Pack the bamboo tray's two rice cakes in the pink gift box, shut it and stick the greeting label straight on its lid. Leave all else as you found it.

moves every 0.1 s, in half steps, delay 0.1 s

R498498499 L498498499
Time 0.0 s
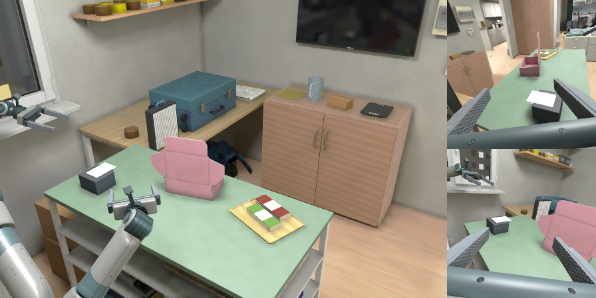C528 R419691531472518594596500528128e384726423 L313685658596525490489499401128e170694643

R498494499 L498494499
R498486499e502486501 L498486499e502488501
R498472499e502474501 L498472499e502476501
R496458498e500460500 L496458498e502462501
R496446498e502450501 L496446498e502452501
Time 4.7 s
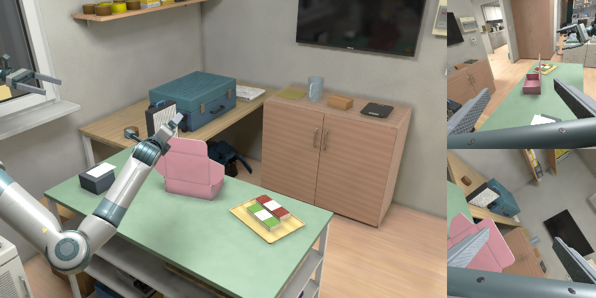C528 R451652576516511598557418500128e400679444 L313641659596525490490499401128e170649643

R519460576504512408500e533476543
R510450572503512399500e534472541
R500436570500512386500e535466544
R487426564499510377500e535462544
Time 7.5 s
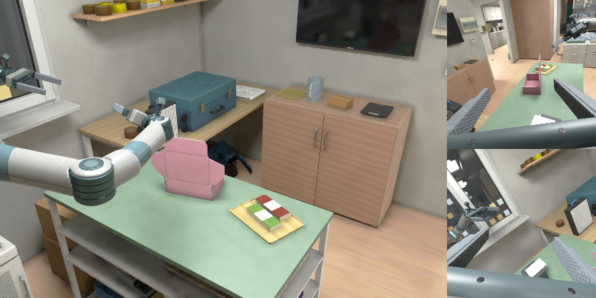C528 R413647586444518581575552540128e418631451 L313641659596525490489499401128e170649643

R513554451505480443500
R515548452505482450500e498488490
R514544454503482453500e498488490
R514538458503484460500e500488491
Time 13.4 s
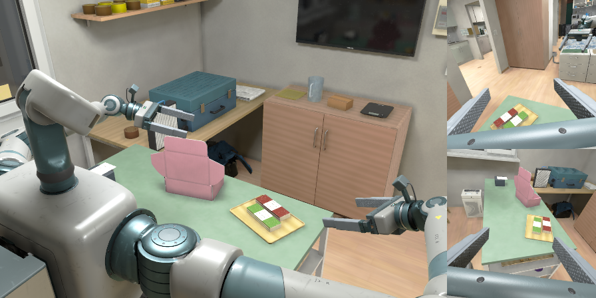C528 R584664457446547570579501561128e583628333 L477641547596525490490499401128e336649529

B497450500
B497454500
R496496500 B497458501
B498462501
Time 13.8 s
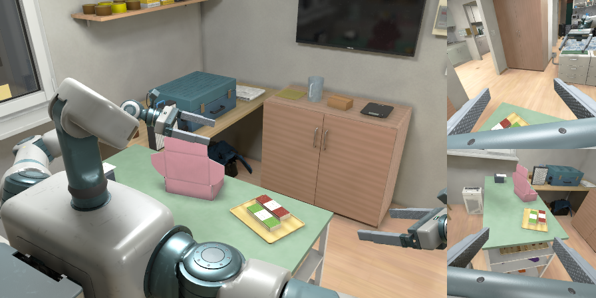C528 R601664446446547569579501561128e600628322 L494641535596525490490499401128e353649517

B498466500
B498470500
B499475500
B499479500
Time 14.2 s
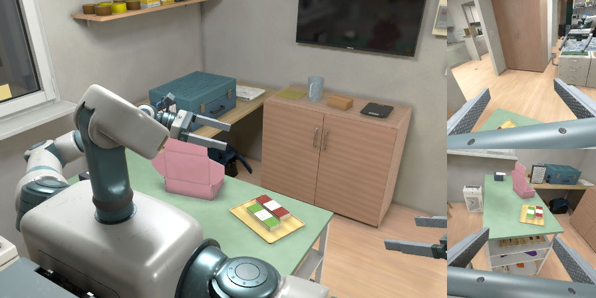C528 R613664438445547569579501562128e611628315 L506641527596525490490499401128e363649510

B499484500
B499489500
B500495500
B500498500
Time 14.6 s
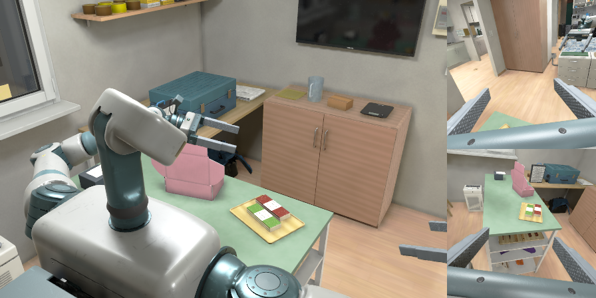C528 R618664434445547569579501562128e615628312 L511641524596525490490499401128e368649507

B500497503
B500493506
B500489509
B500485511
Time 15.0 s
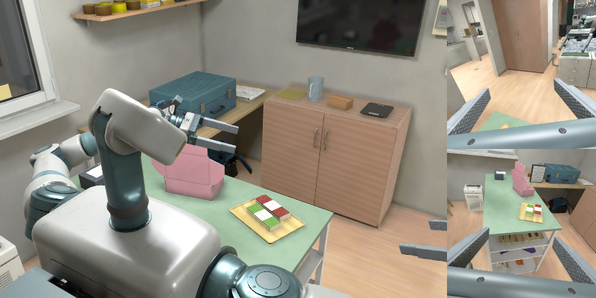C528 R618664436445547569578500562128e618628313 L510641524596525491491499400128e368649504

B501481515
B501477518
B501474521
B501471523
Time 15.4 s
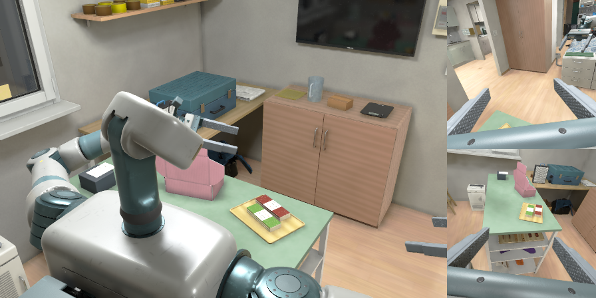C528 R623664439442547566575501566128e629628317 L510641522597525496496499400128e369649495

B501467526
B501463529
B501460533
B502457535
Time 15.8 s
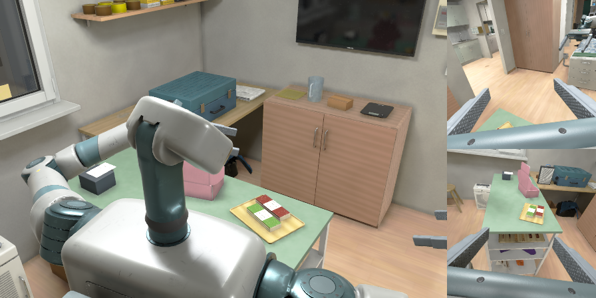C528 R629664445436547561569500572128e646628325 L510641519597525504504499400128e372649480

B502454537
B502451539
B502448542
B503445544
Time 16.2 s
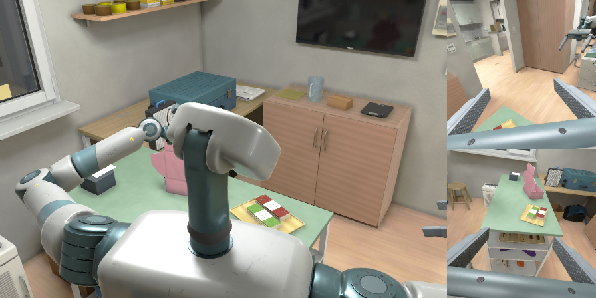C528 R637664456430547553561501579128e669628338 L511641515596525515515499401128e378649460

B503442546
B503440548
B503438550
B503436551
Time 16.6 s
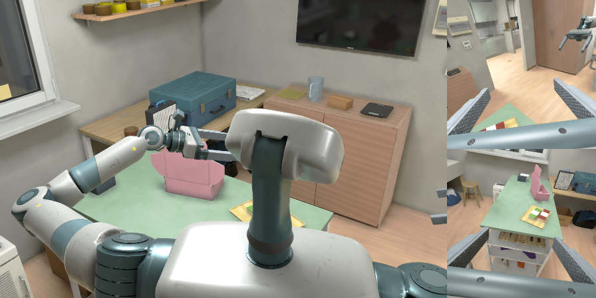C528 R645664469423547543549501587128e693628358 L512641510593525528529499404128e388649437

B504434553
B504432554
B504431555
B504430557
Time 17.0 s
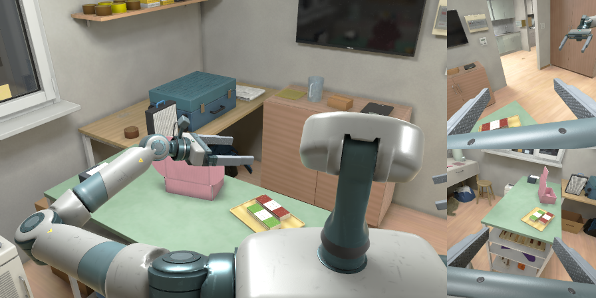C528 R652664486417547530534501594128e718628384 L514641505587525542544499410128e404650413

B505428558
B504427558
B504427558
B505426559
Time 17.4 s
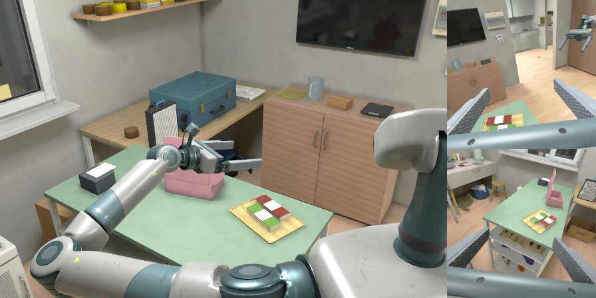C528 R657664505413547515518501598128e739628416 L517641500578525557559499419128e425650390

B505426560
B505426560
B504426560
B504426559
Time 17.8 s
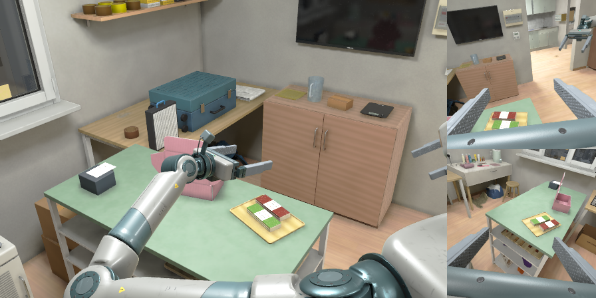C528 R658664525412547499500501600128e755628453 L522641495567525570573499431128e451650370

B504426559
B505427558
B505428558
B504430557
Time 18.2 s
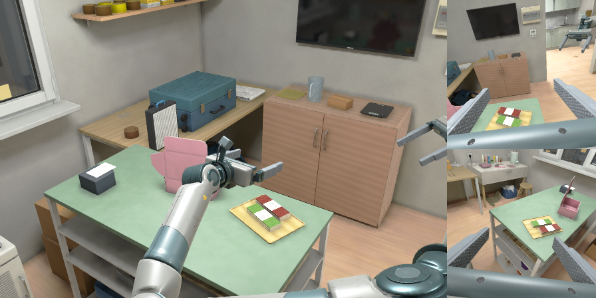C528 R656664545413547484482500598128e763628491 L527640491553525581584499445128e479650356

B504431556
B504432554
B504433553
B503435552
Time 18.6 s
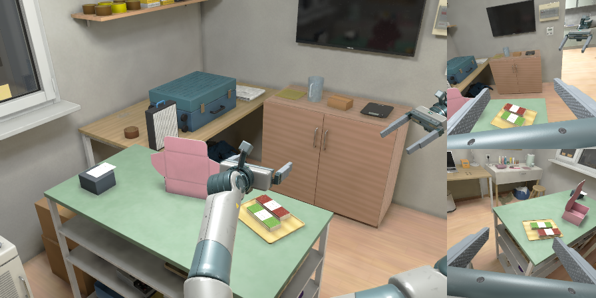C528 R650664563417547470466501594128e765628527 L532641489539525588592499460128e507649347

B503438550
B503440548
B503442547
B503444545
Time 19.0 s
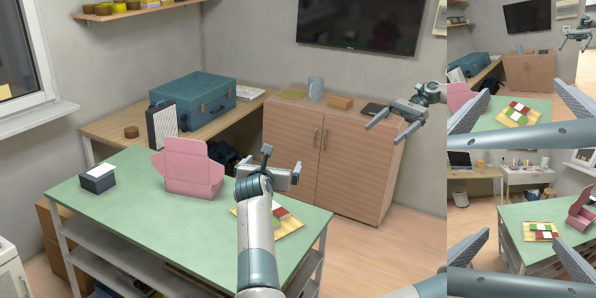C528 R642664578423547458452501588128e762628559 L537641487526525593597499474128e533649343

B503447542
B502450540
B502453538
B502457535
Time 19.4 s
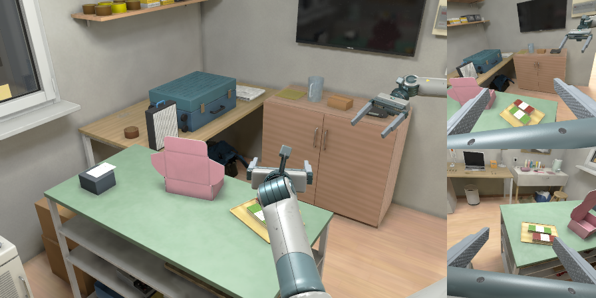C528 R634664590429547448441501581128e756628586 L541641487514525596599499486128e554649343

B502460532
B501463530
B501466528
B501469524
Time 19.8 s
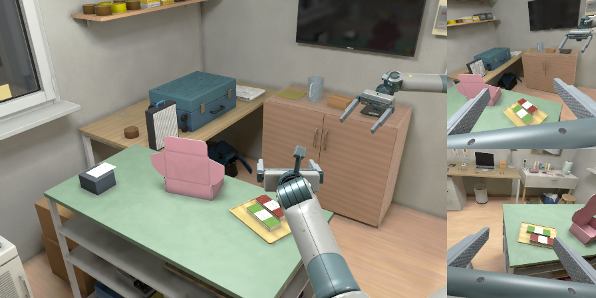C528 R627664598434547441434501575128e749628605 L544641486504525597600499496128e571649345

B501473521
B500477518
B500481516
B500484513
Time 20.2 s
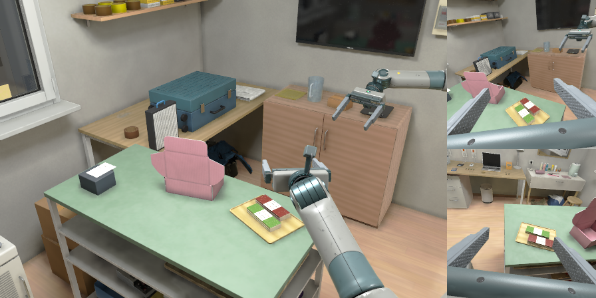C528 R622664604438547438430501571128e744628616 L546641487498525597600499502128e581649346

B500488510
B500492506
hold
B500498502
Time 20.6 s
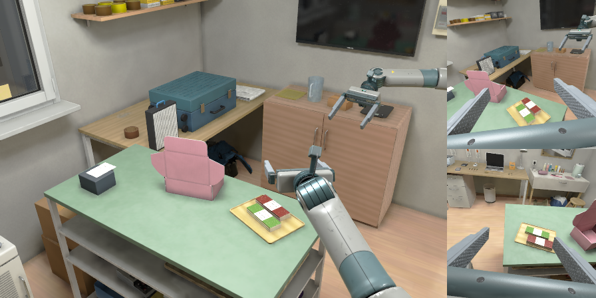C528 R620664605439547436428501569128e742628620 L547641486496525597600499505128e584649347

B500496504
B499491507
B498487511
B497482514
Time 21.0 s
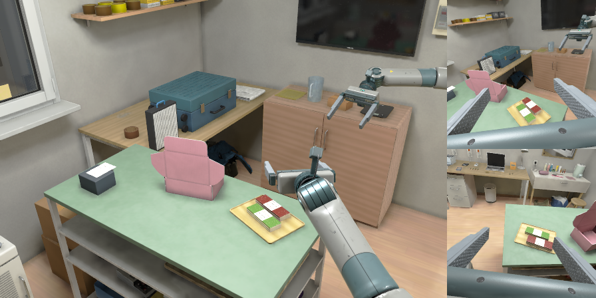C528 R618664605440547435427500568128e740628624 L547641485494525597600499506128e588649348

B497478518
B497474521
B497470525
B496466528
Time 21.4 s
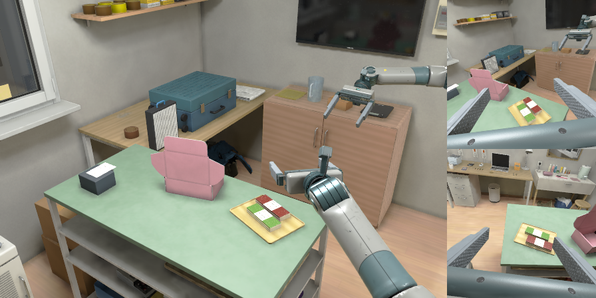C528 R615664609444547432423500564128e735628635 L551641485489525596599499512128e600649350

B496462532
B496458535
B495455538
B495452540
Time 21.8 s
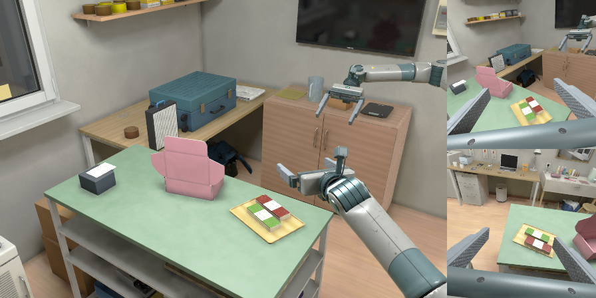C528 R608664614451547427417500556128e724628652 L557641484479525595598499521128e620649355

B495448543
B494445546
B494442548
L504498502 B494439550
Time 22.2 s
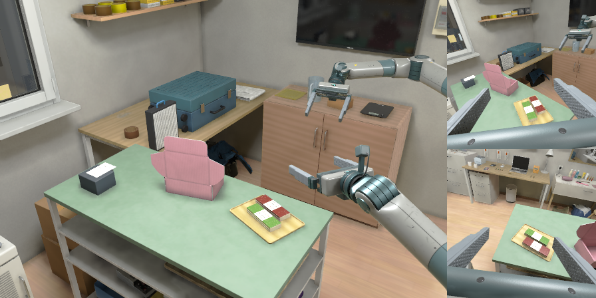C528 R598664619461547421410501544128e707628673 L564641484467525591594499534128e645649364

B494437552
B494435555
B495433556
B494430557
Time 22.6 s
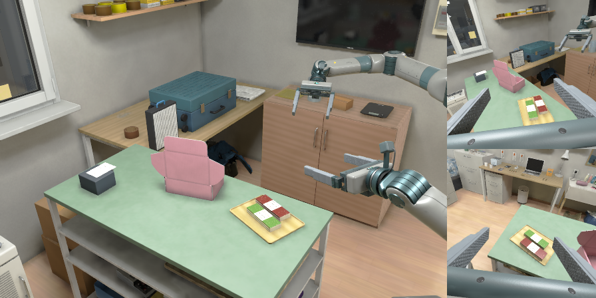C528 R586664624474547416404500529128e684628695 L574641485453525585587499549128e672650380

B494429558
B494428560
B494427561
B493426561
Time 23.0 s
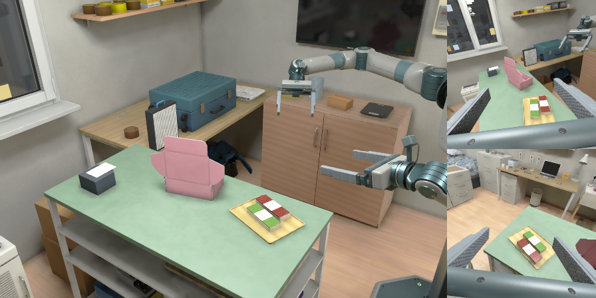C528 R570664627490547412401501512128e654628715 L583641489439525575577499563128e699650403

B494426562
B494426562
B494426562
B494426561
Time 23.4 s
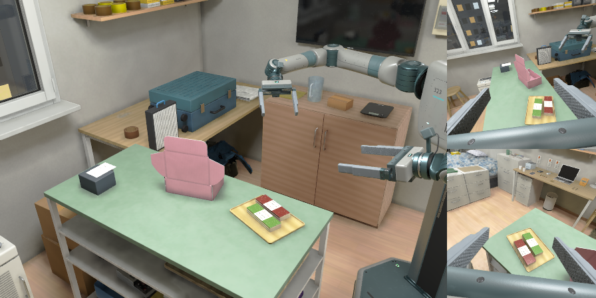C528 R554664627506547412400501493128e621628729 L593641493426525562564499577128e723650431

B494426561
B494427560
B494428560
B494430559
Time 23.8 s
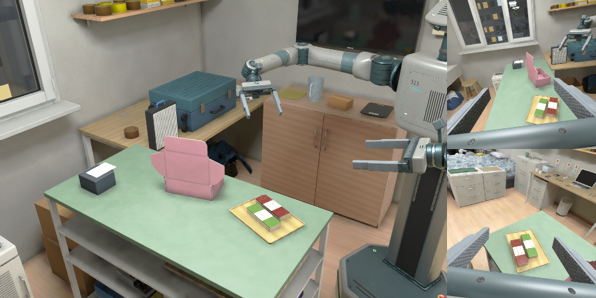C528 R539664625522547415403501475128e586628736 L601641500416525548549499587128e740650462

B494431557
B494433555
B494435554
B494438553
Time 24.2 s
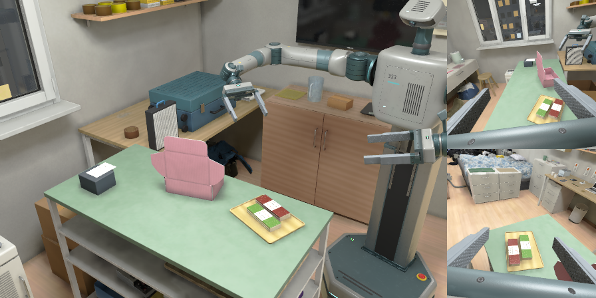C528 R525664620536547420409501459128e553628738 L607641507409525533534499594128e751650493

B494440550
B494443547
B495446545
B495449543
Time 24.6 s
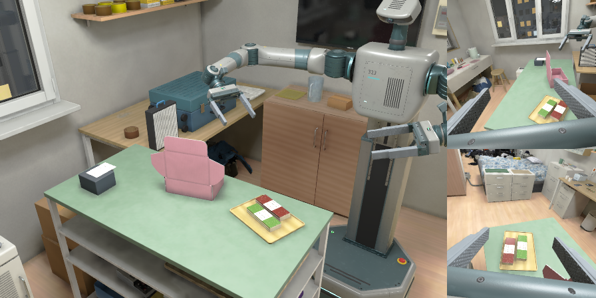C528 R514664613548547426416501446128e524628734 L612641515405525519519499598128e756650521

B495451540
B495455537
B496459534
B496463531
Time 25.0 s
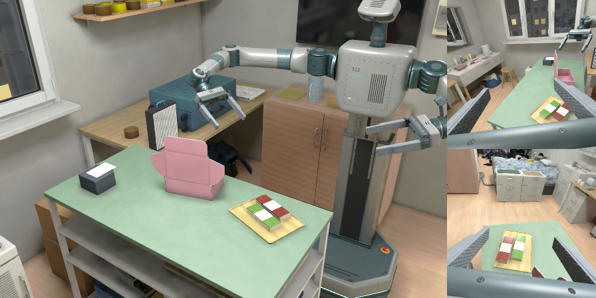C528 R505664607556547432423501436128e503628729 L614641521404525507507499600128e757649543

B496467528
B496471525
B497475521
B498479517
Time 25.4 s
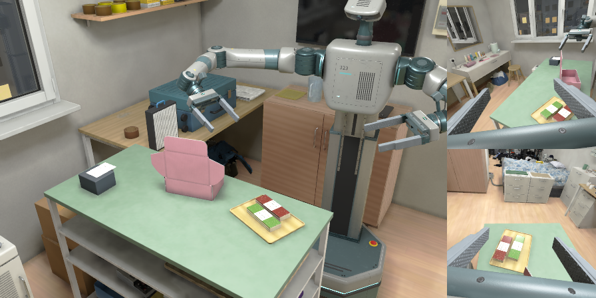C528 R500664602562547437428501430128e489628724 L616641525403525500499499600128e757649558

B498483514
B498488510
B499492507
hold
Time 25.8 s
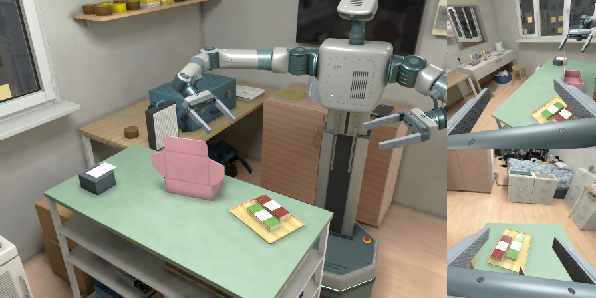C528 R498664600564547439431501428128e483628721 L616641527403525496496499600128e756649564

B500496501
B499490500
B498480502
B498471502
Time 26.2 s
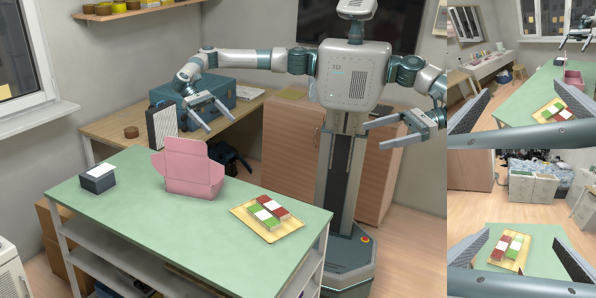C528 R497664600564547439431500428128e481628722 L616641527403525496495499600128e754649565

B498463503
B498456503
B497449504
B497444504
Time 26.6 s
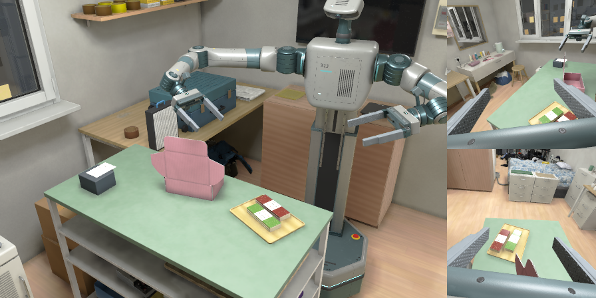C528 R481664606565547440432501427128e462628729 L601641535403525495494499600128e737649575

B497439505
B496436505
B496433505
B496432505
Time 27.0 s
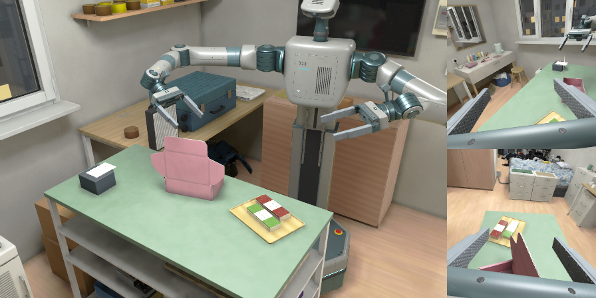C528 R459664615566547441433501426128e436628738 L579641546403525493493499600128e714649588

B496431505
B496433505
B496435505
B497439504
